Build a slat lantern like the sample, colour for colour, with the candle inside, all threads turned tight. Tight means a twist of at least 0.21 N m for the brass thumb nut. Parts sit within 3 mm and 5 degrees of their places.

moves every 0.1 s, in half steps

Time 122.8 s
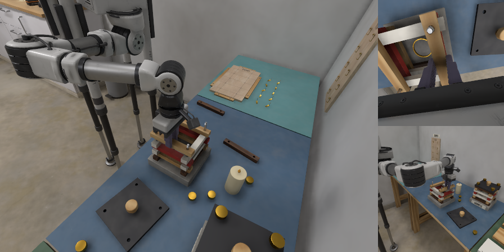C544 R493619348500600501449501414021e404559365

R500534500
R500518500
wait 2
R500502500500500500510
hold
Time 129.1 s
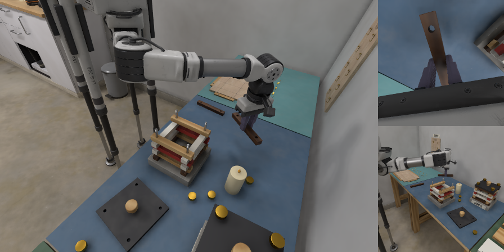C544 R558618371500600500406500466021e470555360

R468438483502538500500e468470497
R462444478500540500500e460472496
R456450478500540502500
R450458473500538502500
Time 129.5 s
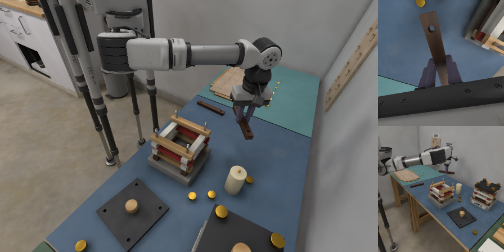C544 R550607366500600500400500493021e462549360

R445468471500538500500
R439478468500538500500
R435486466500538500500
R431494463502538500500
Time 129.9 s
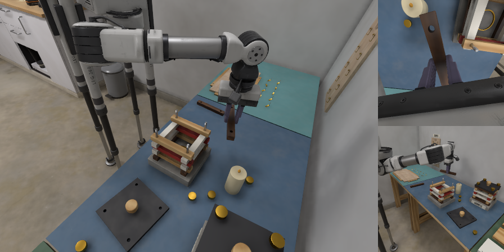C544 R538603360500600500402500520021e450545359

R427502461500540500500
R425508461500538502500
R427510463500534502500
R435510466500528500500
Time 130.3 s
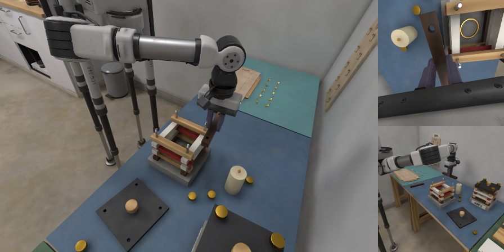C544 R523604352500600501410499544021e436544360

R447508471500522500500
R466506483500514500500
R485502492
hold
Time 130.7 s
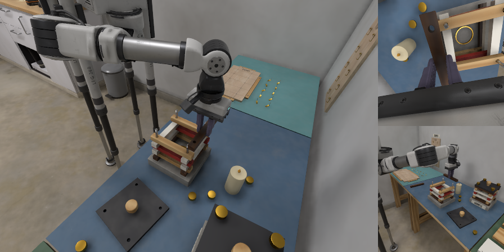C544 R517605349500600500414500551021e428543361

hold
R491500509
R480502518
R478504522
R482504518
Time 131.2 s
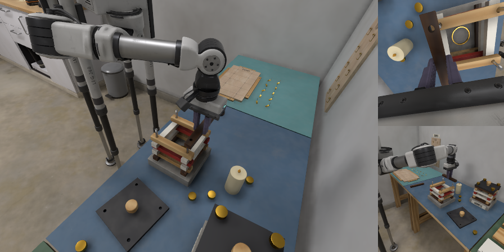C544 R514605352500600500414500551021e425543362

R491508509
R496512504
R500518500
R500522500
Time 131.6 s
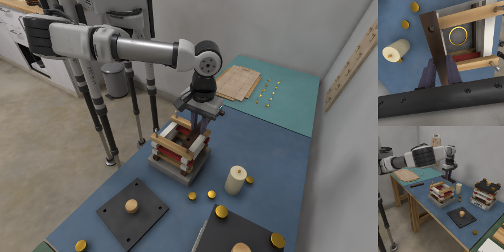C544 R513608353500600501414500551021e424544362

R500532500
R500542500
R500544500
R500538500
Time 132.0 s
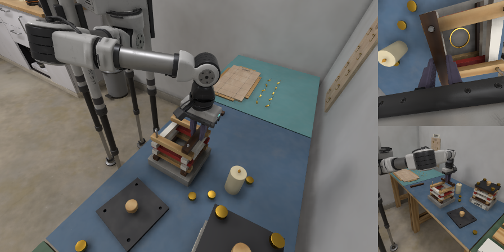C544 R513615353500600501414500551021e424547361

R500522500
hold
hold
R500502500500500500510
hold
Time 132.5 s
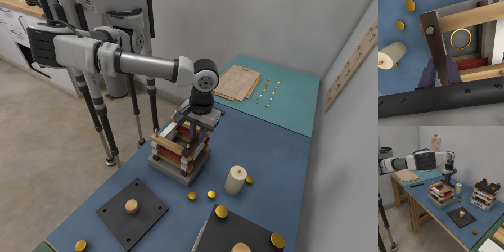C544 R513618353500600501414500551021e424548360

hold
hold
hold
hold
R500486500
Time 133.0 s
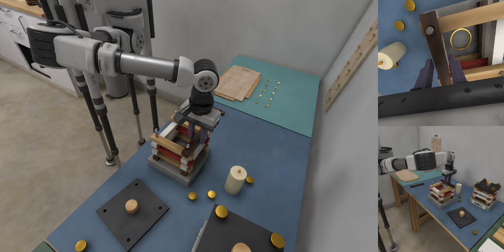C544 R513618353500600501414500551031e424548360

R500464500500498500500e502492502
R505444515500490500500
R510434541500478500500
R517444570500468500500
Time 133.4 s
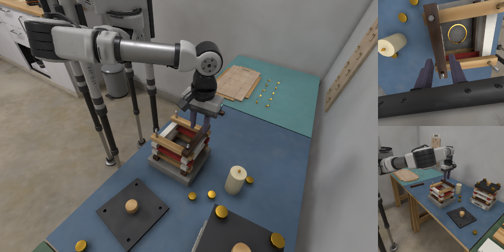C544 R514607358500600500409500542031e424545361

R525466591500464500500
R527492599500462502500
R527510599500462502500
R525518593502460500500
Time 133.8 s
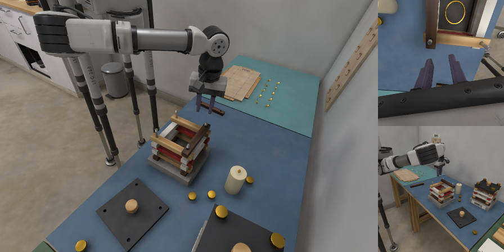C544 R520605377499600500402499517031e431542361

R524522589502460498500
R522524585500462500500
R522528583500462500500
R522530581500462500500e557520491
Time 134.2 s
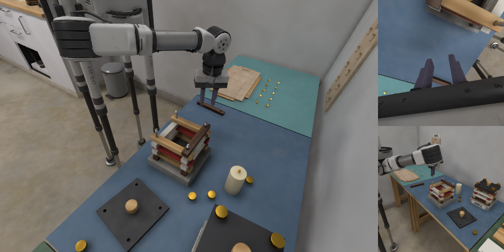C544 R524610394499600500401499490031e441543360

R521534578502462500500
R521536576502462500500
R521536576500460500500
R521538578500460498500
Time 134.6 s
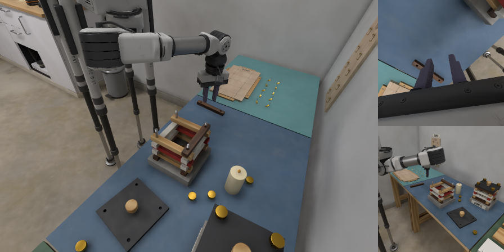C544 R528617410499600500407499463031e453547359

R521540578500462498500
R521544578500462500500
R523548579500462500500
R522554581500462500500
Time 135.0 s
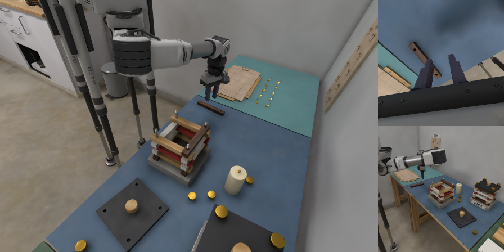C544 R532627426499600500420500440031e469551361

R522560583502462500500
R521564578502464500500
R520566568500468498500e574548527
R515560552500474498500e556540524
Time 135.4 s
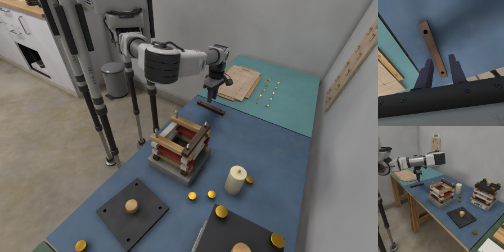C544 R536640440500600500437500423031e486559367

R509550533500482500500e538532518
R504534517500488500500
R501518506
hold
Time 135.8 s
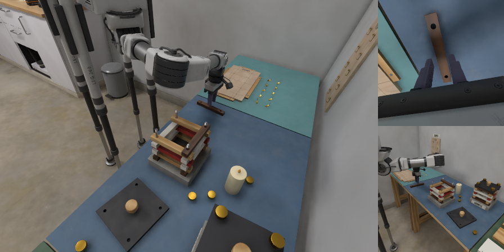C544 R537646444499600500442500418031e492564369

hold
hold
R500516500
R500534500
R500544500
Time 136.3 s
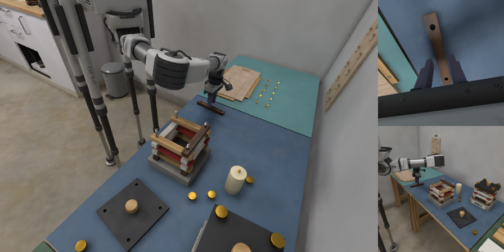C544 R537649444499600500442500418031e492566369

R500538500
R500524502
hold
hold
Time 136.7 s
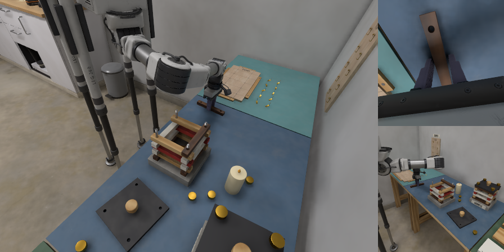C544 R537654444499600500442500418031e493568370

hold
R500500500500502500482
hold
hold
hold
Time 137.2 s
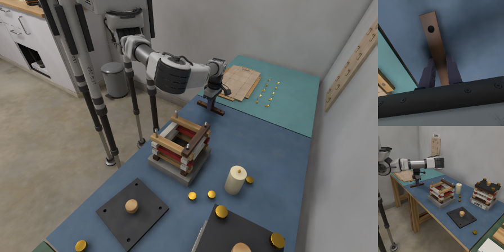C544 R537654444499600500442500419021e493569370

hold
hold
R500488500500498500500
R500466498500496500500
R495438491500488500500
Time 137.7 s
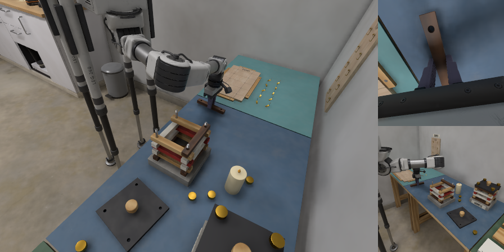C544 R537650444499600500443500418021e493567370

R484416478500476500500
R473410465500466500500
R466416457500462500500
R463428450500462500500
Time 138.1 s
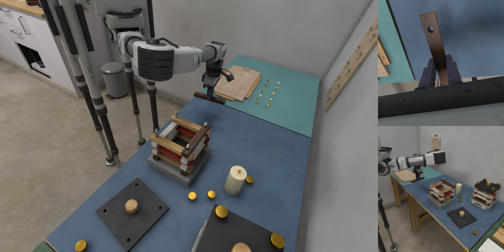C544 R532633437500600501463501407021e482557365

R461438448500462500500
R459446446500462502500
R459450446498460502500
R459454446498460500500
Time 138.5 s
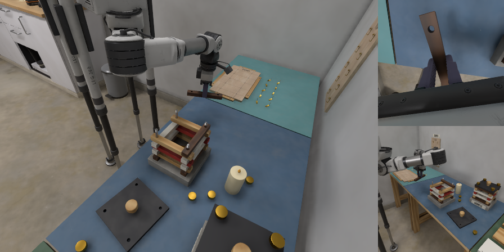C544 R524622426500600501490501401021e466551360

R459458446500462500500
R459460446500462500500
R459462446500462502500e419508490
R457464446500460502500
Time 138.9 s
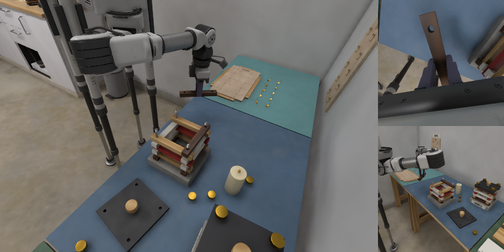C544 R516614415500600501516501401021e448550358

R457466444500460502500
R457468444498460500500
R455470443498462500500
R455472441500462500500
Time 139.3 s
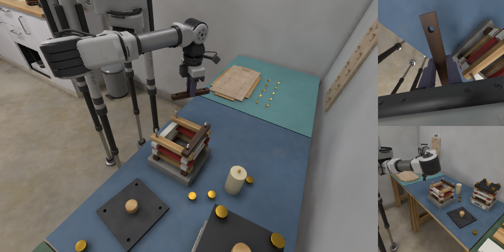C544 R507607404500600501542501409021e431553358

R454472439500462502500
R452472437500460502500
R450474435500460500500
R448478431500462500500e417496530
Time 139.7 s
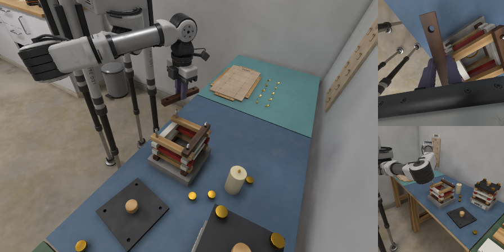C544 R497602391500600501565501424021e416558360

R445482428498462502500e414470540
R443490426498462502500e419468544
R445500428500466500500
R455514441500472500500
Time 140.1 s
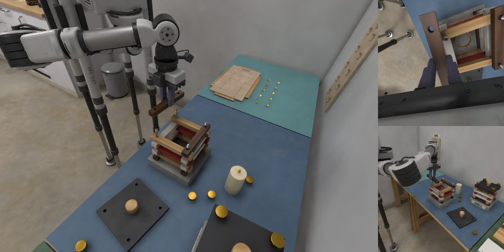C544 R486601377500600501581501442021e399555368

R472526461500480500500
R486526481498486502500
hold
R498504500
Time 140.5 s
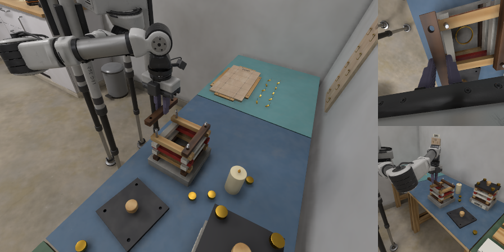C544 R483605373499600501586501449021e395560370

hold
hold
R511500489
R522502480
R524504478
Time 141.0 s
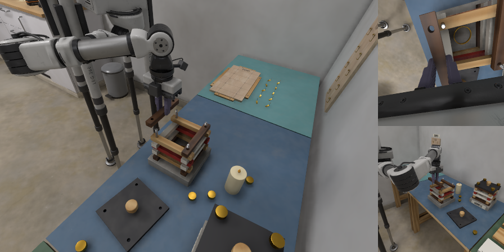C544 R485605371499600501586501449021e397560369

R520508482
R511510489
R504512496
R500516500
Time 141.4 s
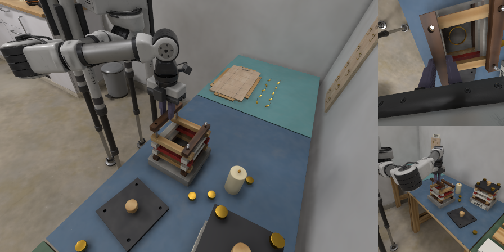C544 R488607369499600501586501449021e399560367

R500520502
R500532500
R500542500
R500544500
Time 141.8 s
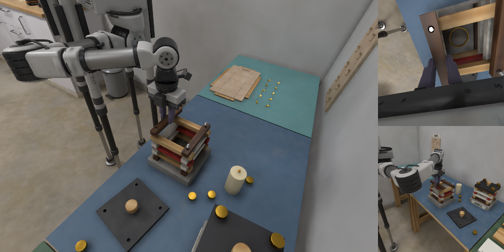C544 R488613369499600501586501449021e399564367

R500536500
R498522500
hold
hold
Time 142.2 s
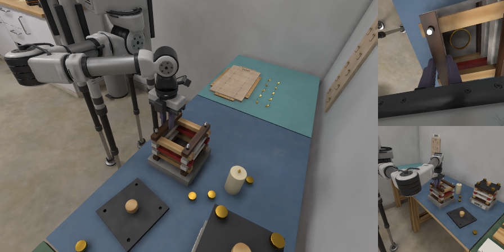C544 R488617369500600500586501449021e398566367

R500504500500500500540
R500504500500500500540
R500504500500500500540
R500502500500500500538
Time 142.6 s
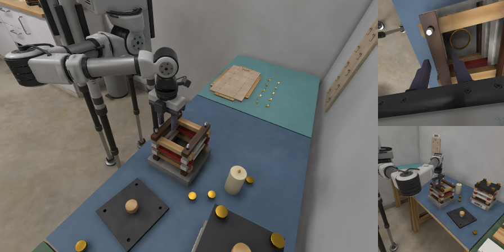C544 R488618369499600500586501449049e398566367

hold
hold
hold
hold
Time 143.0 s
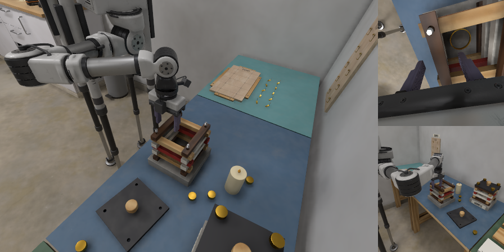C544 R488618369500600500586501449065e398566367

R500496500
R500478500
R506456497500504500500
R530444481500512500500
